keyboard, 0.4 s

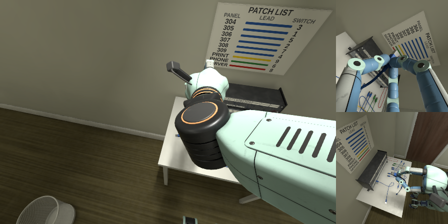R 106 257 338, 21 30 93, 88 -47 -4, 6, tips 0 -13 146, 3 2 142, -12 10 147. Base. Camera 758, 0 79 62, 100 0 0

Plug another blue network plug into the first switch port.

> x6 thumb 0 3 -1 index -3 -1 -2 middle 4 -1 -2
